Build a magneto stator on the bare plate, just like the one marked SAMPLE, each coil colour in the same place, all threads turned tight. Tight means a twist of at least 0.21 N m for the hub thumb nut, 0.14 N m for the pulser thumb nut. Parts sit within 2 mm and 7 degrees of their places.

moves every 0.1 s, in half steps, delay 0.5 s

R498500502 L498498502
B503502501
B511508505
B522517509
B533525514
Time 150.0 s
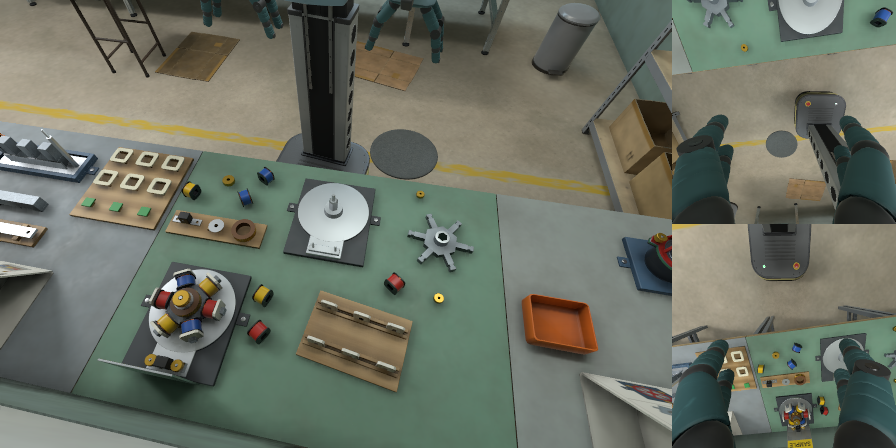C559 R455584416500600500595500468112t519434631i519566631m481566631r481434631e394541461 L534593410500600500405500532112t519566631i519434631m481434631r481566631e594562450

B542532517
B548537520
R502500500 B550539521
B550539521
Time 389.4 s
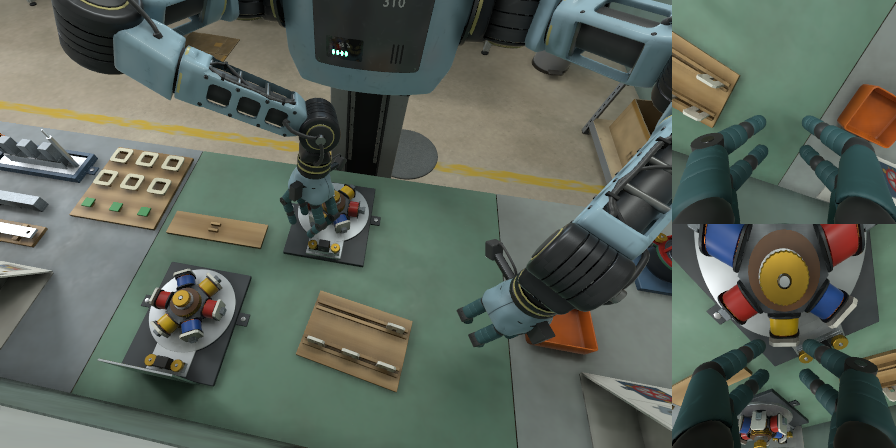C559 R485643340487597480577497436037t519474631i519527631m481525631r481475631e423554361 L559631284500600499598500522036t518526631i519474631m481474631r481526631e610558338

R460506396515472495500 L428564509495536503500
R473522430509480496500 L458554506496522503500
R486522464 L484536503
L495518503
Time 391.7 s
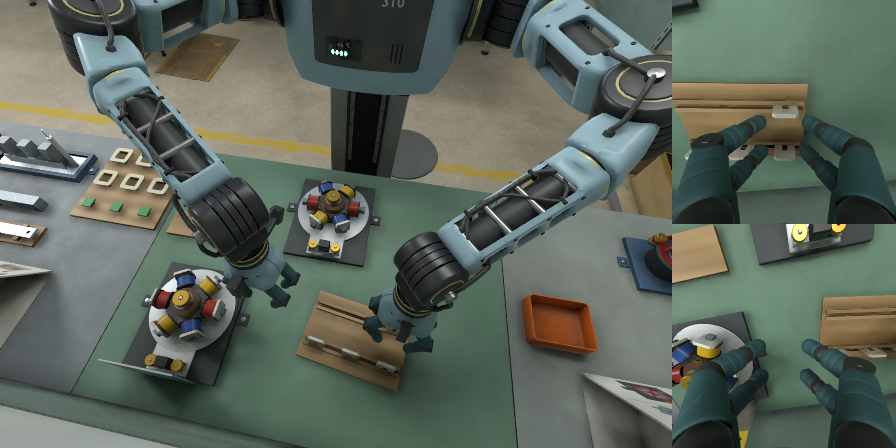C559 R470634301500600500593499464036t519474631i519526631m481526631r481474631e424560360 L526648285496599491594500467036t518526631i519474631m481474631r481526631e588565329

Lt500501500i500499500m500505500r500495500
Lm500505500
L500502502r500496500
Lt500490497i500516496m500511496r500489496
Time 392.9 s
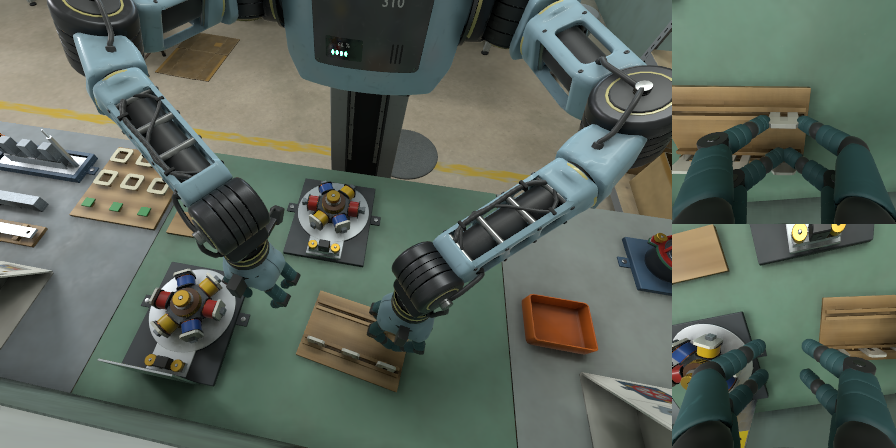C559 R470634301500600500593500464036t519474631i519526631m481526631r481474631e424560360 L526652285496599491594500466025t518520630i519478631m481495626r481505625e587568329

L407460644500578502500
L404468650502580502500
L405474654502582500500
L406480656504582499500
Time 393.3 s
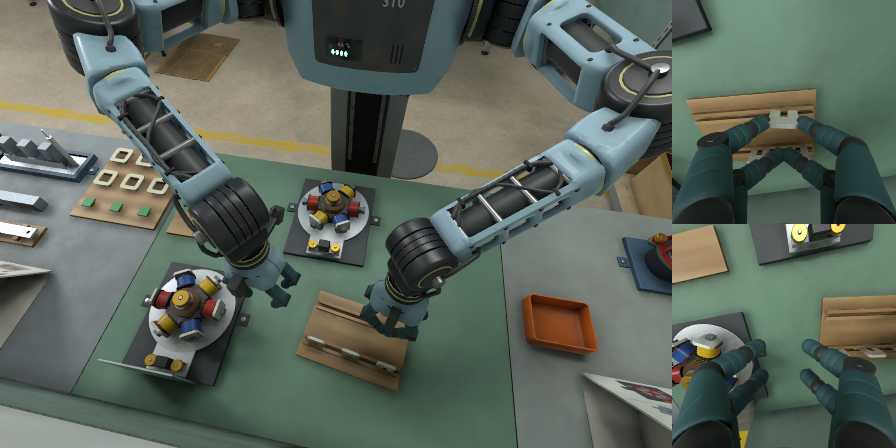C559 R470634301500600500593500464036t519474631i519526631m481526631r481474631e424559360 L520643294495599491587500450025t518520630i519478631m481495626r481505626e588563329

L406486656504582501500e410500498
L406490656504582501500e403500504
L409498653502580502500e396506509
L416506648502576502500e391514516
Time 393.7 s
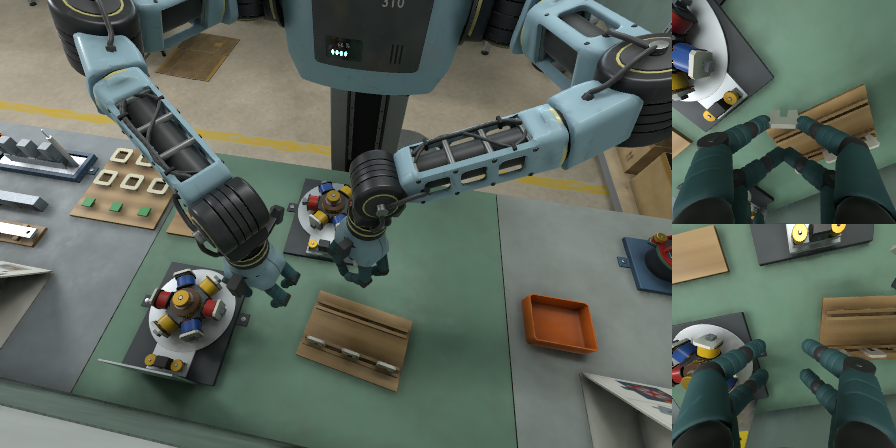C559 R470634301500600500593500464036t519474631i519526631m481526631r481474631e424560360 L504638317491599494557501418025t518520630i519478631m481495626r481505626e581559329

L432518624502564502500
L453530587502546502500
L474530550502526502500
L491522524
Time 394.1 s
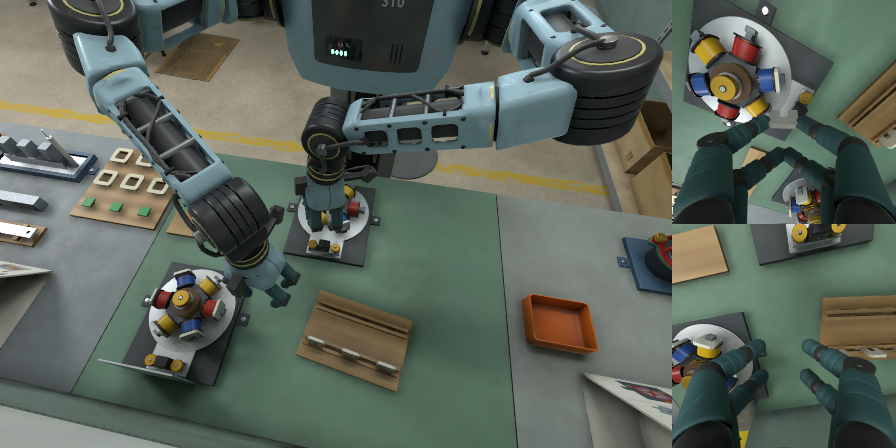C559 R470634301500600500593500464036t519474631i519526631m481526631r481474631e424560360 L489636343490600500514501401025t518520630i519478631m481495626r481505626e566558329

hold
hold
hold
hold
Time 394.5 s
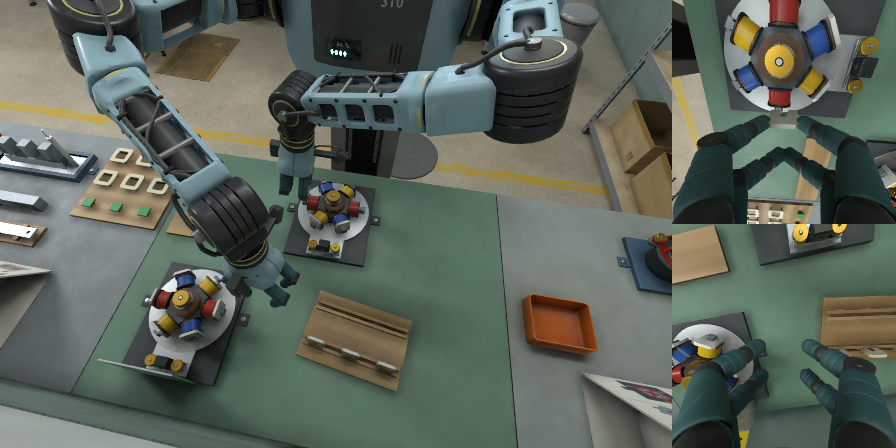C559 R470634301501600500593499464036t519474631i519526631m481526631r481474631e424560360 L479640359491600504484502401025t518520630i519478631m481495626r481505626e552562332

hold
hold
L502500500
hold
hold
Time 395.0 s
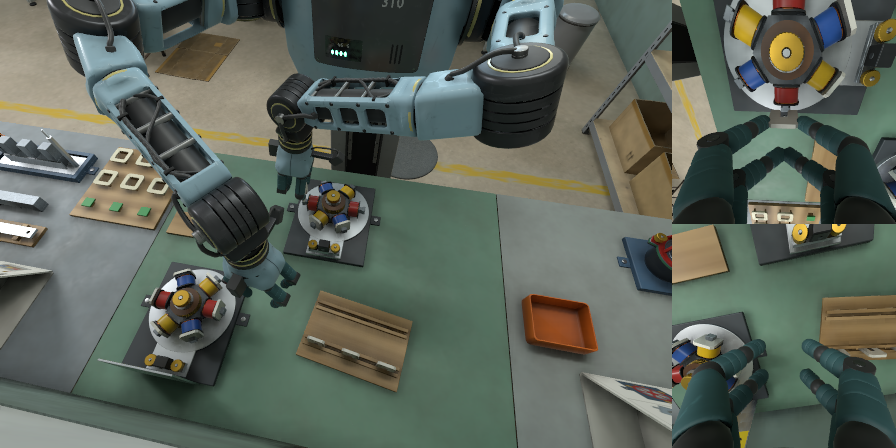C559 R470634301501600500593499464036t519474631i519526631m481526631r481474631e424560360 L479641360491599505482503402025t518520630i519478631m481495626r481505626e552563332

Lt500477491i500536481m500518489r500482489
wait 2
L502504500
L504508499500502500500
L506512499
L508512500
L508510500
L506510501
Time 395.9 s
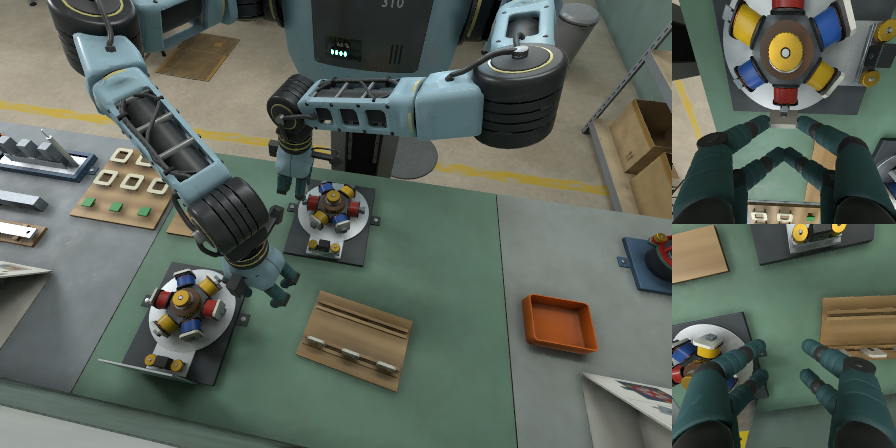C559 R470634301501600500593499464036t519474631i519526631m481526631r481474631e424560360 L479641360491599504483503402025t518520630i519479631m481495626r481505626e552563332

L502516502
L500522502
L500524502
L502522502
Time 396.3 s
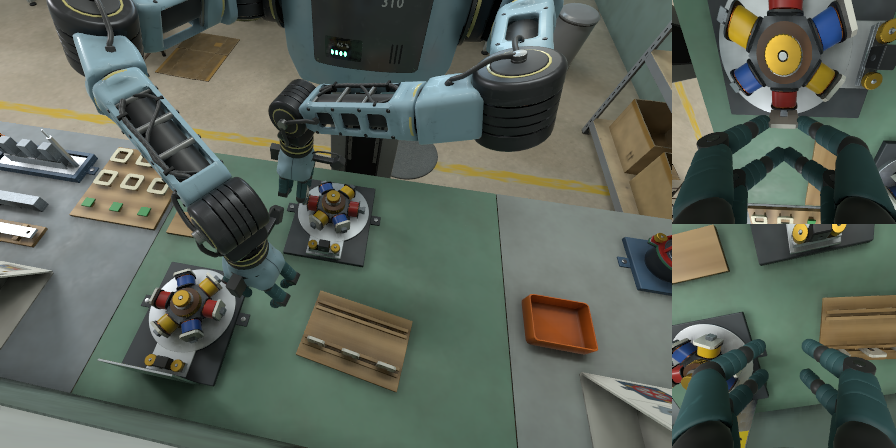C559 R470634301501600500593499464036t519474631i519526631m481526631r481474631e424560360 L480643360491599505482503402025t518520630i519479631m481495626r481505626e552564332

L502516502
hold
hold
hold
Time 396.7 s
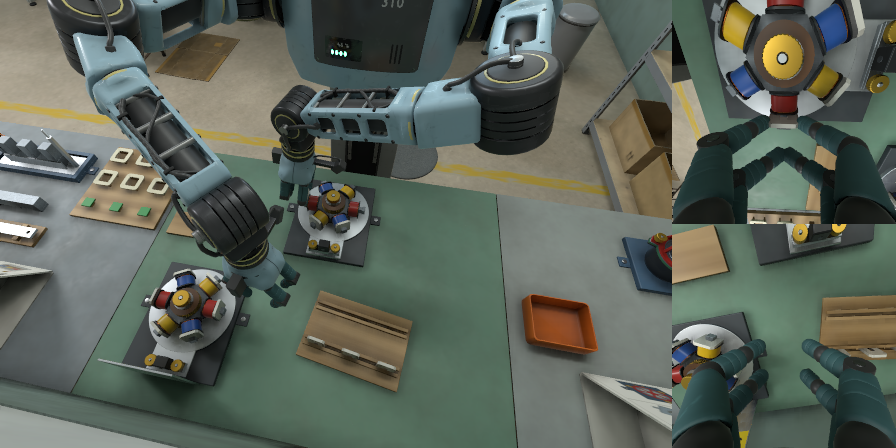C559 R470634301501600500593499464036t519474631i519526631m481526631r481474631e424560360 L480647360491599505482503402025t518520630i519478631m481495626r481505626e552566332

Lt500483494i500529487m500514492r500486492
Lt500494499i500510497m500505498r500495498
Lt500501500i500499500m500499500r500501500
Lt500503500i500497500m500497500r500503500
